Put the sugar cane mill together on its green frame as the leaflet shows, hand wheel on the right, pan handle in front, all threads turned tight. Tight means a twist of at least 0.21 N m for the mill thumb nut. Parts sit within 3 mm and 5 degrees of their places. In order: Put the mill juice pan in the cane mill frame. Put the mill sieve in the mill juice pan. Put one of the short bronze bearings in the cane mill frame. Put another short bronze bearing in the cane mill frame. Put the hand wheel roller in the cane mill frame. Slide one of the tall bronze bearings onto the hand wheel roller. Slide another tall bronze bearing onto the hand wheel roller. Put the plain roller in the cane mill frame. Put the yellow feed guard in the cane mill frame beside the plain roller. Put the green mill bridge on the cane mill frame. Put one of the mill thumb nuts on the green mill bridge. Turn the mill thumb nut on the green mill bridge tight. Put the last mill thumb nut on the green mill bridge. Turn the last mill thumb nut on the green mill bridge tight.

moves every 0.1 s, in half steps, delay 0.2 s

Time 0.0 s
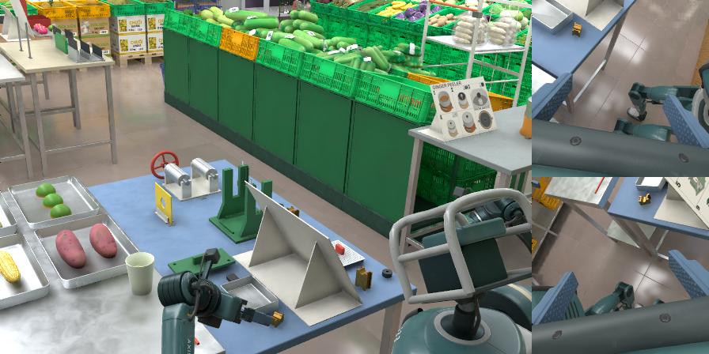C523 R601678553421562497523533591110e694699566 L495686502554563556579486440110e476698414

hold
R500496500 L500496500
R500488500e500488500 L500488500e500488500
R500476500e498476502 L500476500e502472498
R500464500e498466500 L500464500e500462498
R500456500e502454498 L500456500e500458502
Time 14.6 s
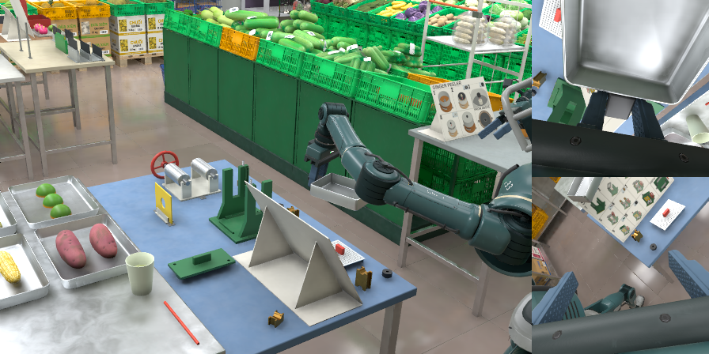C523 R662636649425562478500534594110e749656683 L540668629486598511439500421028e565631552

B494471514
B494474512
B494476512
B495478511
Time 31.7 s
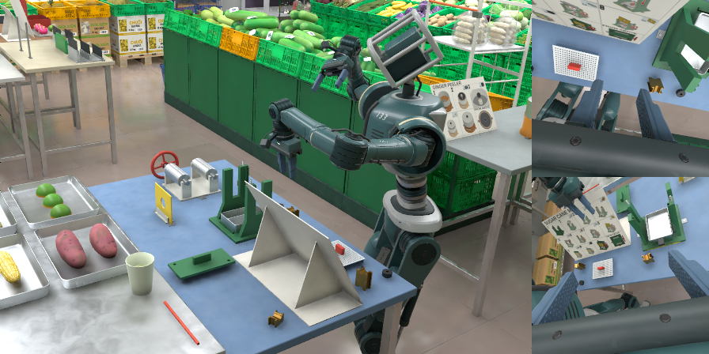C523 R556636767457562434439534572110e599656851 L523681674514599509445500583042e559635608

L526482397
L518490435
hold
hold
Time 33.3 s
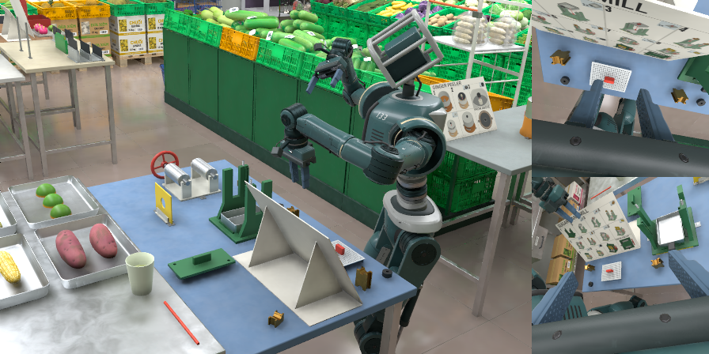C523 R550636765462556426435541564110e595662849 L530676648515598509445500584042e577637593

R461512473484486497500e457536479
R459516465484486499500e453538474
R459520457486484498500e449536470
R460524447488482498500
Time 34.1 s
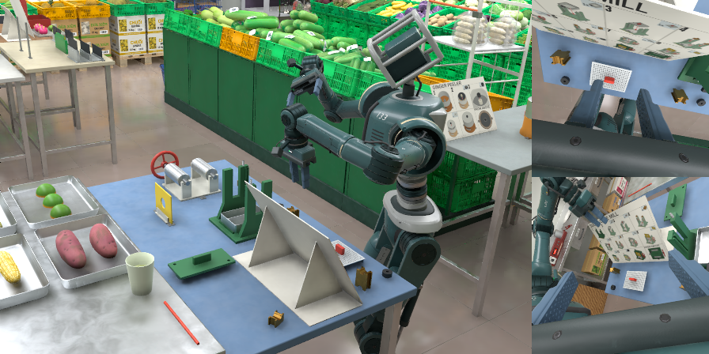C523 R534643749484539409425556537110e574678837 L530676648515598509445501584042e577637593

R488542394498474502500e438512442
R498546386502474504500e438508436
R510552382504472508500e440502432
R524556379506472510500e444496432
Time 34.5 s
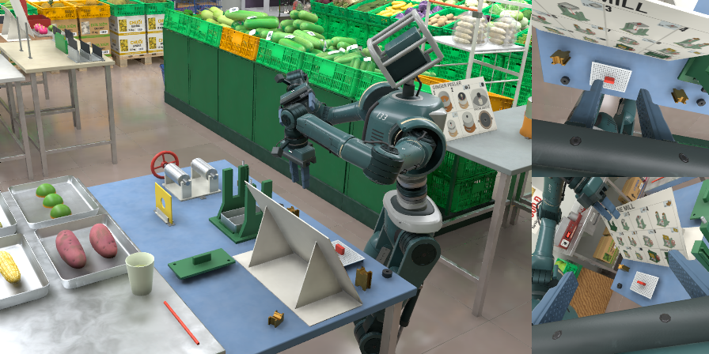C523 R530651727502536407420556519110e561682825 L530676648515598509445501584042e577637593

R534562381510472512500e445490428
R542568384513470516500e449484426
R550574392515470518500e455480425
R557578404517470519500e459476427
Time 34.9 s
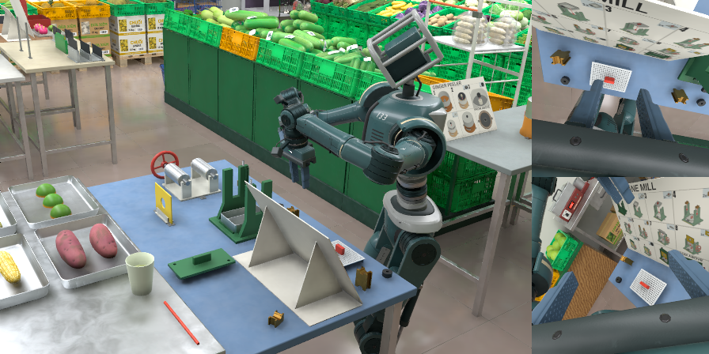C523 R535664701520541411413550504110e548681809 L530676648515598509445501584042e577637593

R559584416517470521500e466474429
R560588430519472523500e472474431
R558590442519472525500e476470433
R552588454519472525500e480468435
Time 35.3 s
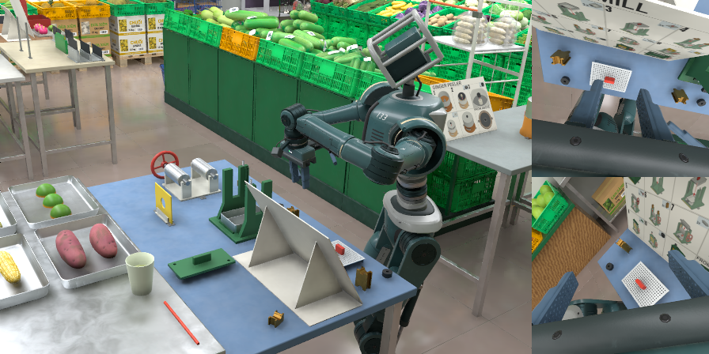C523 R548681679533555423408537487110e539676792 L530677648515598509445501584042e577637593

R545588466517474525500e484466441
R537586479517476525500e488468446
R530580489517476523500e492472448
R522572495515478524500e496476450
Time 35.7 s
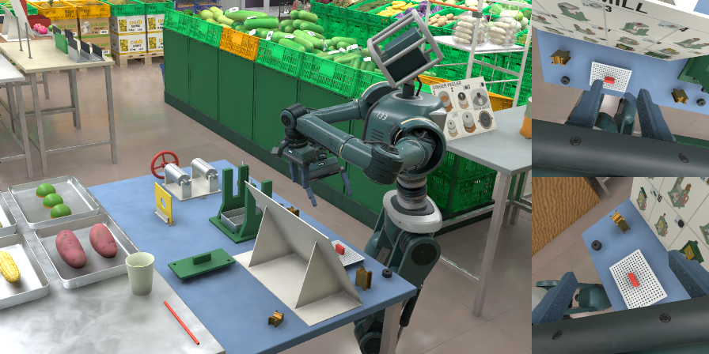C523 R560702669535571439407521471110e535669777 L530676648515598509445501584042e577637593

R516566501513480522500e499478458
R510560506513482520500e499476462
R504550506511484518500e499476470
R502540506509486516500e501484474
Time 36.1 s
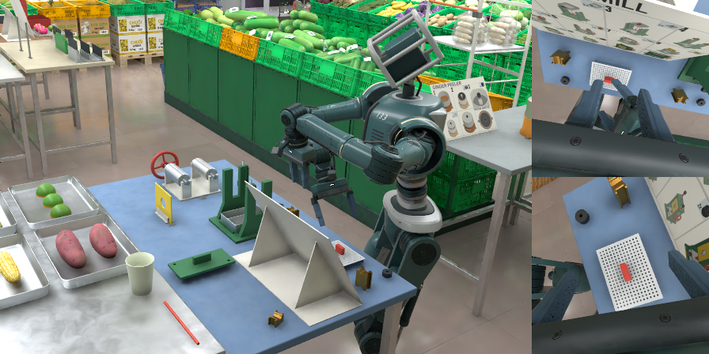C523 R566718668530583454410508457110e534664766 L530676648515598509445501584042e577637593

R500530506508490512500e501488480
R500522506506494508500e501492484
R500514504502496506500e500492494
R500506502
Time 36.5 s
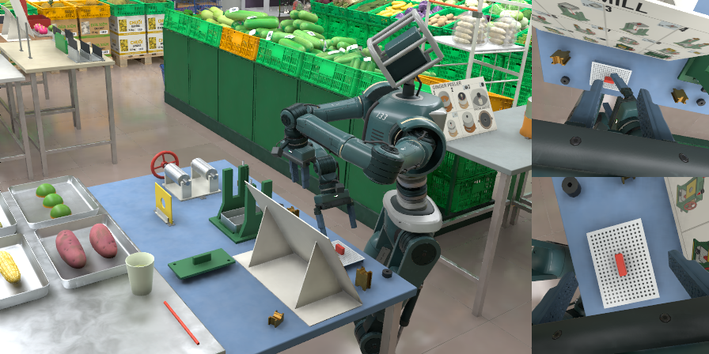C523 R566728669524590463415501448110e534660760 L530676648515598509445501584042e577637593

hold
R500500500
hold
R500500500502500500460
R504516498502498500460
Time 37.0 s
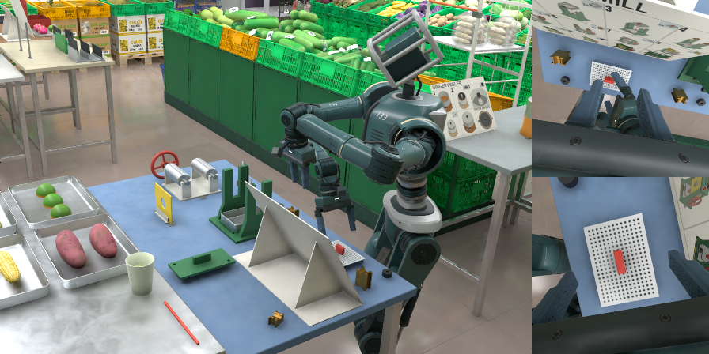C523 R566730670523590464416500446110e535659759 L530676648515598509445501584042e577637593

R508540494500498500460
R510552494500498500460
R510548496500500500460
R506538496500500500461
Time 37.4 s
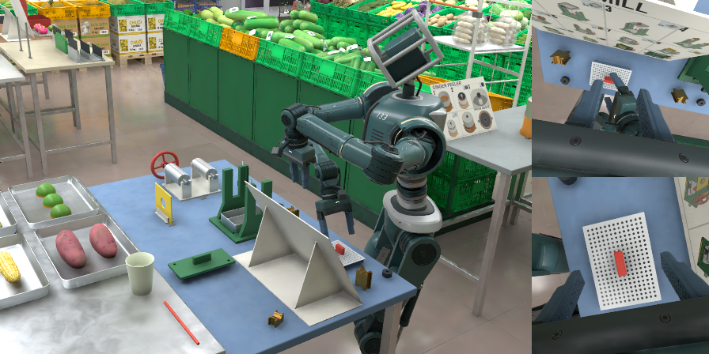C523 R567734669523591465416500445088e535662758 L530676648515598509445500584042e577637593

R504530496
R502520498
hold
hold
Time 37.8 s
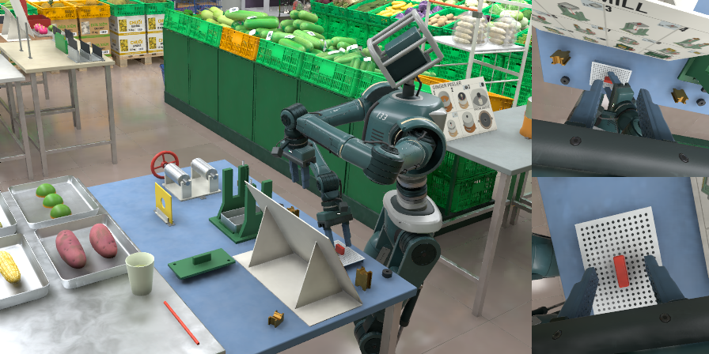C523 R569743668523591465417500445052e537667755 L530676648515598509445501584042e577637593

R500500500500500500460
hold
hold
hold
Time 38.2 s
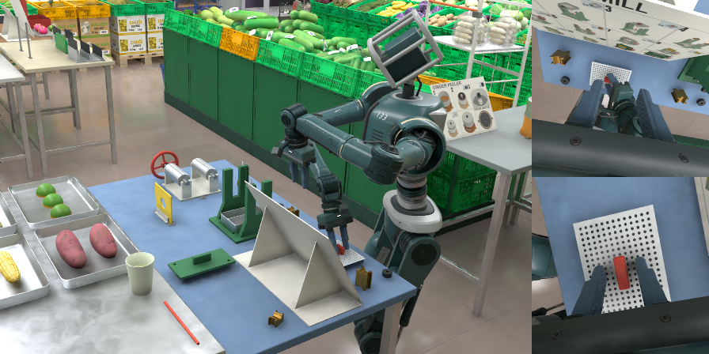C523 R569744668523591465417500445032e537668755 L530676648515598509445501584042e577637593

hold
hold
R500494500
R500472498
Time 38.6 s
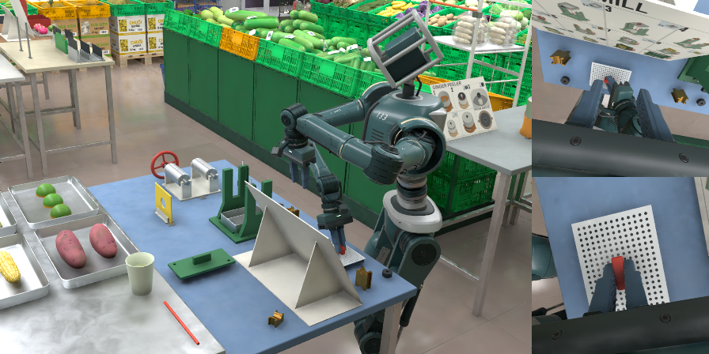C523 R569744668523591465417500445011e537668755 L530676648515598509445501584042e577637593

R498456498
R500470500
R500490500
hold
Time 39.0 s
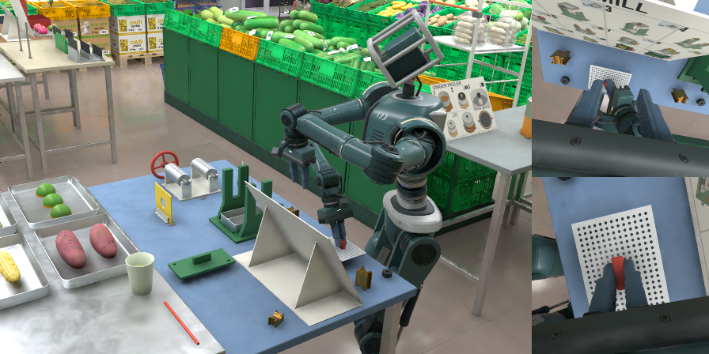C523 R569738668523591465417500445011e536665755 L530676648515598509445500584042e577637593

hold
R482450511498518500500
R467400521498536500500
R461380523500540500500
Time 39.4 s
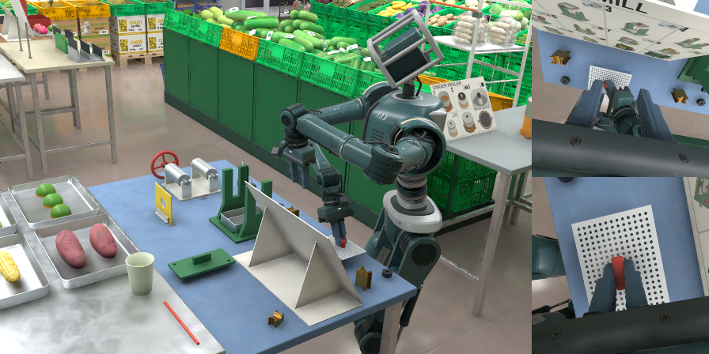C523 R568737668523591465416500446011e536664756 L530676648515598509445500584042e577637593

R461382523500540500500
R461384523500540500500e499420540
R459382523500540498500
R459386525500540498500
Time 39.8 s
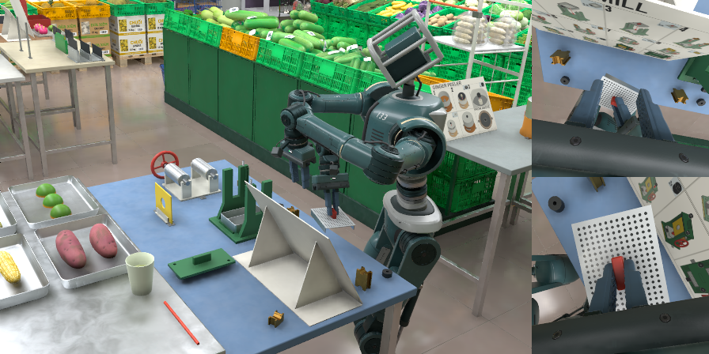C523 R559711673510591459403499475011e533649766 L530676648515598509445500584042e577637593

R457392527500540500500
R447408534500540500500
R435426542500542500500
R422450555500540500500
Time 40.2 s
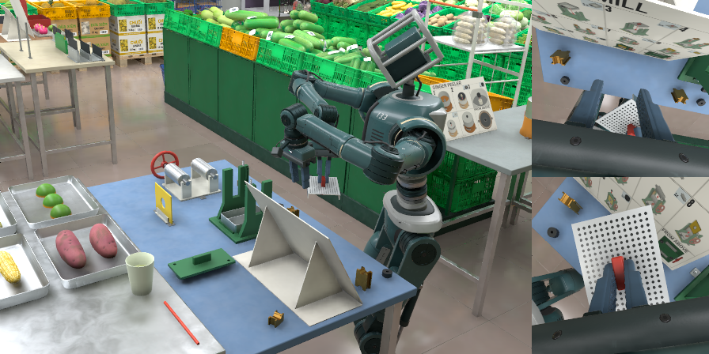C523 R550686679497591458400500506011e535633774 L530676648515598509445500584042e577637593

R412470563500540500500
R402488567500540500500
R396498572502540500500e514496554
R396508574502540500500
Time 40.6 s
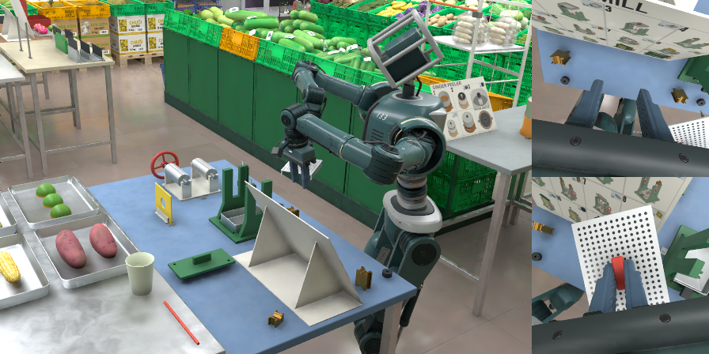C523 R531676691485591460407500537011e537627786 L530676648515598509445500584042e577637593

R398514574500542502500
R404530571500542500500
R406544569500540500500
R408558567502540502500
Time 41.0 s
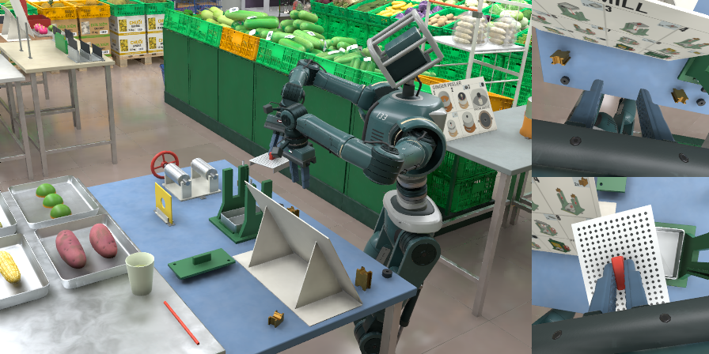C523 R508679706473591467423500564011e539628797 L530676648515598509445500584042e577637593

R418560561502538502500
R451538536500524500500
R484510511
R500498500500500502500
